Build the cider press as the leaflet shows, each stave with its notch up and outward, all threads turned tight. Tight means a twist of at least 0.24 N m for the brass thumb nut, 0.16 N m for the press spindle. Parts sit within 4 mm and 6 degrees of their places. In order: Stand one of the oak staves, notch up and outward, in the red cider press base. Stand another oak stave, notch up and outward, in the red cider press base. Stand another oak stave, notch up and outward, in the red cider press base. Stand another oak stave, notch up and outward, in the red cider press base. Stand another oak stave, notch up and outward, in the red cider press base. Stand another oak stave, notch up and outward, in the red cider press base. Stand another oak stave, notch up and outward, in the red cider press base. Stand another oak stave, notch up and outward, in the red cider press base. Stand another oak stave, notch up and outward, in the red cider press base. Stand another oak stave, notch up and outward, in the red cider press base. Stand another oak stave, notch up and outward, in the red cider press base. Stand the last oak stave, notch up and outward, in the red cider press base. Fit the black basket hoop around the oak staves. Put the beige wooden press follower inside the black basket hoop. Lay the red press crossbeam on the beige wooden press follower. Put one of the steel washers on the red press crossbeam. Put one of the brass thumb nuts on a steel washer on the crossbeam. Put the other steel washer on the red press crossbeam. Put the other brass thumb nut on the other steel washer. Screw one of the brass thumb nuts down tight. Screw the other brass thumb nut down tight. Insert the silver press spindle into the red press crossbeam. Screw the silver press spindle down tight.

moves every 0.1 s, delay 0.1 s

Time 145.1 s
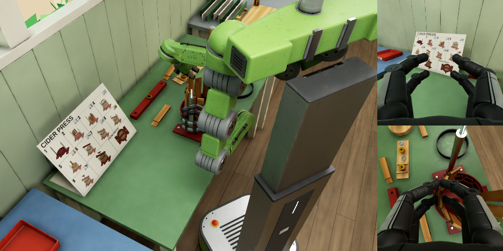C547 R502749565539581544574500433000t518494646i518507646m482510646r482489646e548686509 L493752492400499505505500600042t518529646i518471646m482471646r482529646e518734424

hold
hold
hold
hold
R502500499
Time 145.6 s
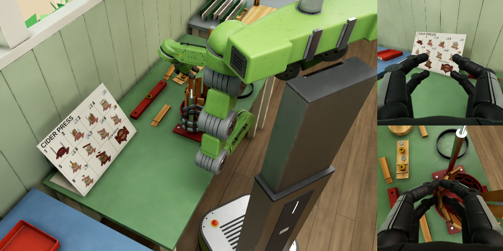C547 R502749565540581544574500433000t518494646i518507646m482510646r482489646e548686509 L493752492400499505505500600042t518529646i518471646m482471646r482529646e518734424

R502502499
R501504500
R501506500
R502507499
R502507499
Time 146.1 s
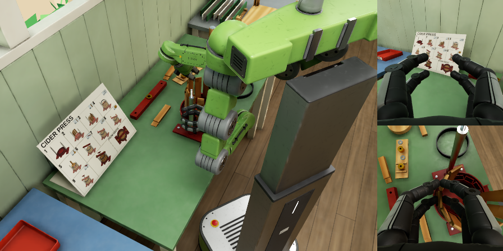C547 R502752565540581543574500433000t518494646i518507646m482510646r482489646e548687509 L493752492400499505505500600042t518529646i518471646m482471646r482529646e518734424

R501505500
R501502500
hold
R502499499
hold
